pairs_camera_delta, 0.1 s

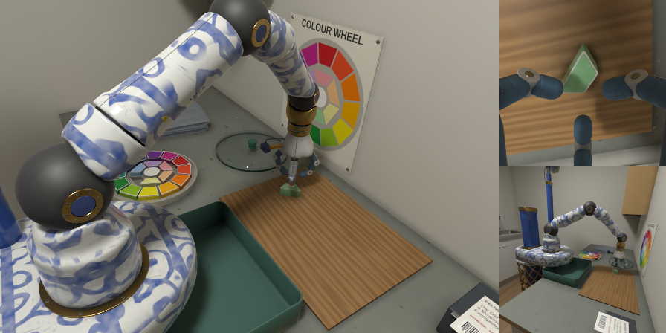R 121 33 945, -3 83 56, 22 -54 81, 39, tips 0 -28 133, 24 14 133, -23 14 132. Base. Camera 614, 3 -83 -56

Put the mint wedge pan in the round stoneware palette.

position x=-2 y=+15 z=+9 rotation rx=+0.0 ry=-0.2 rz=-0.1 grip=+1 thumb thumb_x=+0 thumb_y=+0 thumb_z=+0 index index_x=+0 index_y=+0 index_z=+0 middle middle_x=+0 middle_y=+0 middle_z=+0 | base forward=+0 left=+0 turn_left=+0.0
